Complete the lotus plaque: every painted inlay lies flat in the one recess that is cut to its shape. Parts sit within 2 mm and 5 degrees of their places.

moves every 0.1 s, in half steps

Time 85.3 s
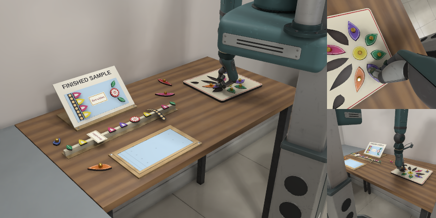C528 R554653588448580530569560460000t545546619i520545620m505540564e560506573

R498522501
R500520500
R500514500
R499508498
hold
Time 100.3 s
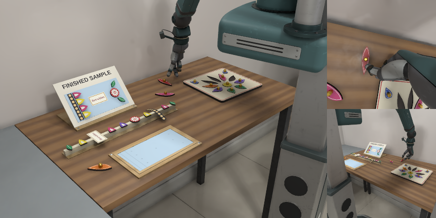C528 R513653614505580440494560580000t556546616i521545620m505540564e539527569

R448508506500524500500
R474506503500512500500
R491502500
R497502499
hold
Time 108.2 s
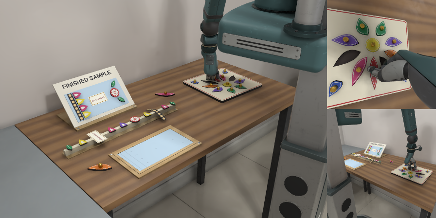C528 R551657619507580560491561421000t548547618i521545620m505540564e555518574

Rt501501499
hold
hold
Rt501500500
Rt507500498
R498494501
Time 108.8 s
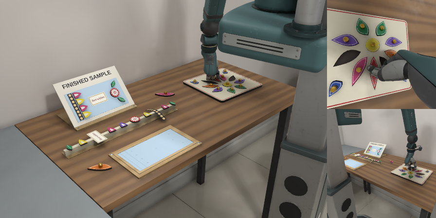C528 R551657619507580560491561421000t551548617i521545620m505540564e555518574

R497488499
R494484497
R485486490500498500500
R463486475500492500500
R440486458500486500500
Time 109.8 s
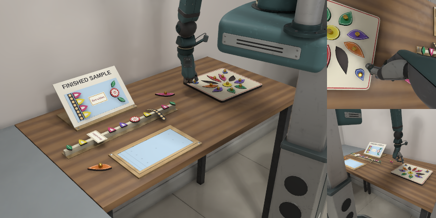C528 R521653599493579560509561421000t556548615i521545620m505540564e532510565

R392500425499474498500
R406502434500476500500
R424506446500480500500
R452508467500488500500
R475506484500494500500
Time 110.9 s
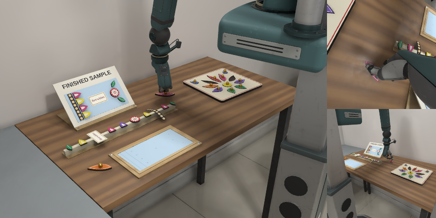C528 R497654583482580558524560424000t553548616i521545620m505540564e516512553

hold
hold
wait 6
R500510500t500499500
R502522499
R502526499t500499500
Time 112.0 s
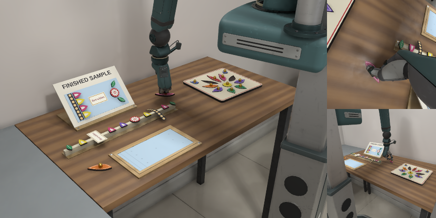C528 R497656583482580557524560424000t551546617i521545620m505540564e516514553

R500522500t500499500
Rt500499500
R500504500t500499500
hold
hold
Rt497500501
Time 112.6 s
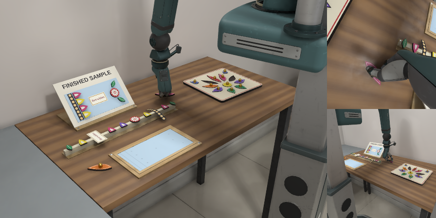C528 R497659583482580558524560424000t551545617i520545619m505540564e516516553

hold
hold
Rt497500501
Rt497499501
hold
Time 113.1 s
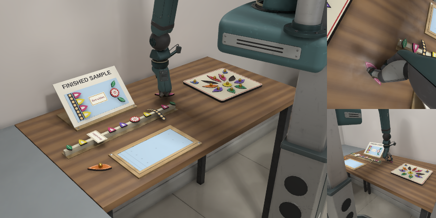C528 R497659583482580558524560424000t546544619i520545619m505540564e516516553

Rt497500501
Rt497502500
Rt497503500
hold
Rt498501500
hold
R500498500
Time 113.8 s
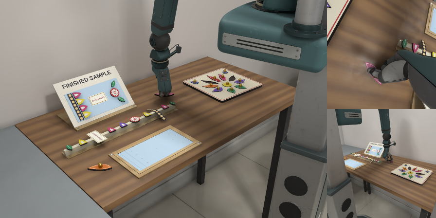C528 R497659583482580558524560424000t545545619i520545619m505540564e516516553

R506484503
R518468511500504500500
R542460527500512500500
R570462543500520500500
R600476561500526500500
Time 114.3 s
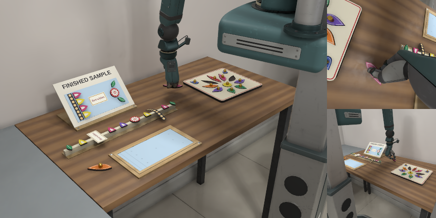C528 R508651590488580559516560422000t545545619i520545620m505540564e521509557

R620492571500532500500
R626500574500534500500
R623500573500534500500
R609504563500530500500
R588508551500524500500
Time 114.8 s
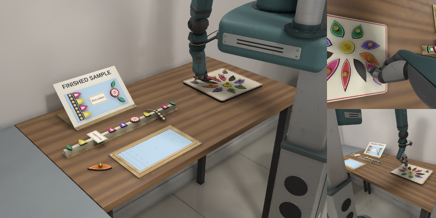C528 R539651608504580560494560420000t545545619i520545620m505540564e544509569

R555510533500514500500
R529508518500508500500
R508506507
R503502501
hold
hold
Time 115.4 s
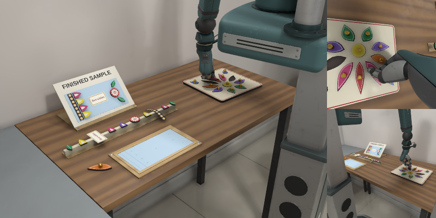C528 R545653611508580560490560421000t545545619i520545620m505540564e550512572

R500512500500502500500
R500522500
R500522500500502500500
R498516501
R499510498
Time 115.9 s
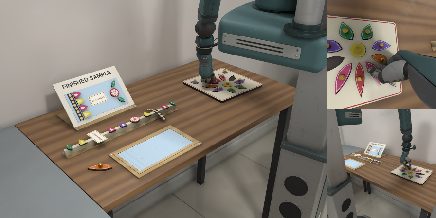C528 R545657611509580560489560421000t545545619i520545620m505540564e549515572

R497506499
R498502501
hold
hold
Rt501501500
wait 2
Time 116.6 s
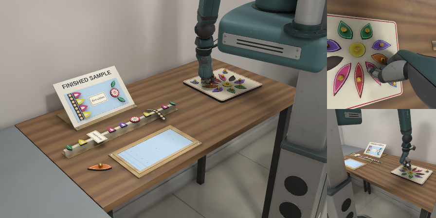C528 R545658611509580560489560421000t546545619i520545619m505540564e549516572

hold
Rt501500499
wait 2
Rt501500499
hold
Rt501500500
Rt501500500
Rt501500500
Rt508501497
R498498501
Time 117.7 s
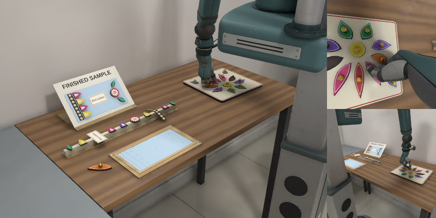C528 R545658611509580560489560421000t553546616i520545619m505540564e549516572

R497494499
R494484494500504500500
R491476484500508500500
R477470458500520500500
R461472430500534500500
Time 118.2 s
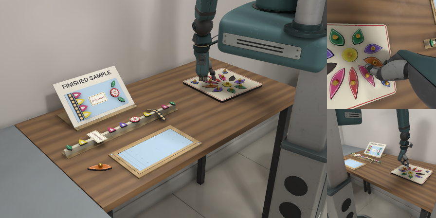C528 R541652605515580559480560423000t557546615i520545619m505540564e547511571

R445482402500548500500
R436494385500556500500
R430500374500558500500
R426500372500556500500
R423500371500554500500
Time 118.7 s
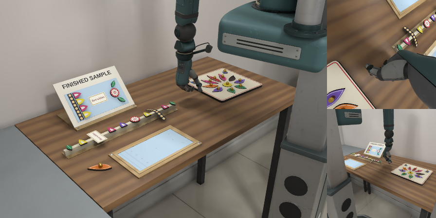C528 R525651574540580545446560441000t557546615i520545619m505540564e528505560

R422502372500552500500
R422502372499550498500
R420500373499550498500
R419500371500550500500
R417502372500550500500
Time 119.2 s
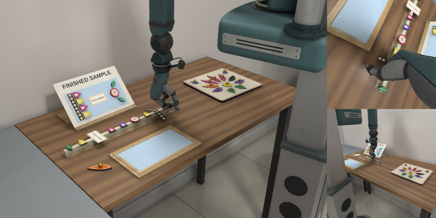C528 R505651540556580523426560470000t557546615i520545619m505540564e506504538

R417502372500550500500
R415502373500552500500
R414500371500552500500
R413500372500554500500
R411502373501556502500
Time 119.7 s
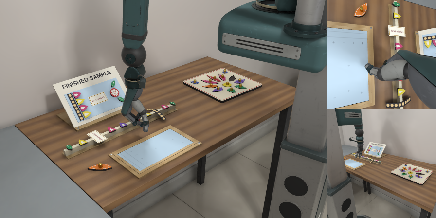C528 R483651506560580495421561507000t557546615i520545619m505540564e493505510

R409502374501558502500
R407500375500560500500
R409500379500560500500
R420506394501556502500
R434512415501546502500
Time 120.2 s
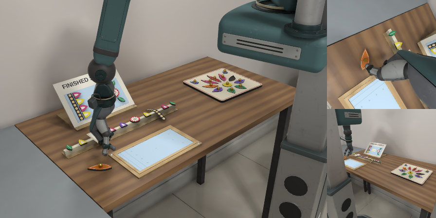C528 R461652475551580467434560544000t557546615i520545619m505540564e490510487

R459516447501530502500
R478514473501516502500
R491508491501508502500
hold
hold
R501500502500500500500
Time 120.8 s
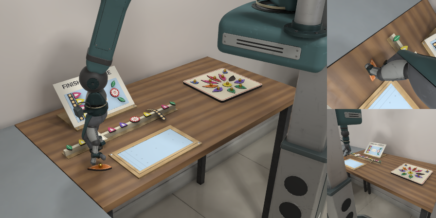C528 R456654470546580461439560552000t557546615i520545619m505540564e489515482

Rt494501502
hold
hold
hold
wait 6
R500512500t500499500
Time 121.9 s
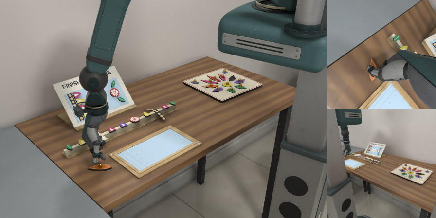C528 R456654470546580461439560552000t551547617i520545619m505540564e489515482

R500522500
R500524500t500499500
R500520500t500499500
R501512502
hold
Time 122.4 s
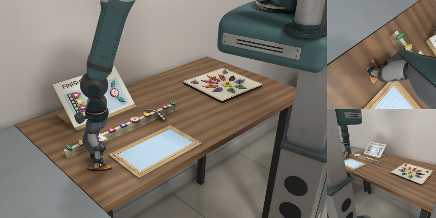C528 R456659470546580461439560552000t551546617i520545619m505540564e489520482

hold
R500500500
Rt497500501
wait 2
Rt497500501
hold
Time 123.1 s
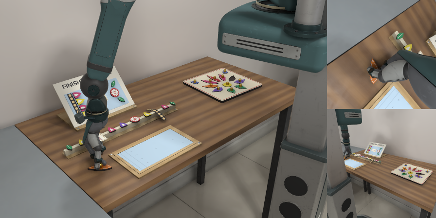C528 R456659470546580461439560552000t547546618i520545619m505540564e489520482

Rt497500501
hold
Rt497501500
hold
Rt497503500
hold
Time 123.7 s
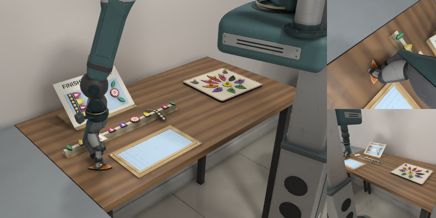C528 R456659470546580461439560552000t545546619i520545619m505540564e489520482

Rt498502500
hold
R501498502
R505482504
R511464512500504500500
R529452532500510500500
